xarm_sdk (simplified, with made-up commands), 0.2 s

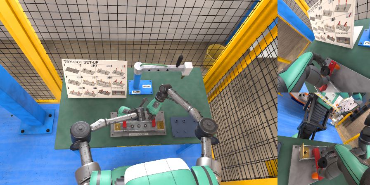R 471 -94 114, 0 1 -100, -81 59 1, 37, tips 15 21 125, 24 73 125, 6 73 126, -10 40 66, -21 39 60. L 471 96 118, 1 -1 -100, -50 -87 0, 37, tips 15 -20 124, 23 -72 125, 6 -73 125, -10 -40 66, -22 -39 59. Base. Camera 35 126 1336, 44 -10 -89, -5 -100 8
right.set_servo_cartesian([470.7, -94.4, 113.8, 179.6, 0.2, -126.3])
right.set_gripper_position(329)
right.move_thumb(14.9, 20.5, 124.6)
right.move_index(23.6, 72.7, 125.3)
right.move_middle(6.5, 72.6, 125.6)
right.move_ring(-9.7, 40.2, 65.9)
right.move_little(-21.1, 38.8, 59.9)
left.set_servo_cartesian([470.5, 96.0, 117.7, 179.9, -0.7, -30.0])
left.set_gripper_position(328)
left.move_thumb(15.4, -20.5, 124.3)
left.move_index(23.5, -72.5, 125.5)
left.move_middle(6.0, -72.6, 125.2)
left.move_ring(-10.1, -40.1, 65.8)
left.move_little(-21.5, -39.3, 59.2)
base.move(0.0, 0.0, 0.0)

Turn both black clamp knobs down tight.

right.set_servo_cartesian([470.8, -94.6, 114.7, 179.8, -0.4, -113.3])
right.set_gripper_position(265)
right.move_thumb(14.9, 25.5, 124.6)
right.move_index(23.6, 67.7, 125.3)
right.move_middle(6.5, 70.2, 125.5)
right.move_ring(-9.8, 40.1, 65.4)
right.move_little(-21.7, 38.9, 59.3)
left.set_servo_cartesian([468.3, 95.7, 117.5, 180.1, -0.3, -18.0])
left.set_gripper_position(264)
left.move_thumb(15.4, -24.5, 124.3)
left.move_index(23.5, -67.5, 125.5)
left.move_middle(6.0, -67.6, 125.2)
left.move_ring(-10.1, -40.2, 66.0)
left.move_little(-21.3, -39.3, 59.2)
base.move(-0.1, 0.0, 0.0)
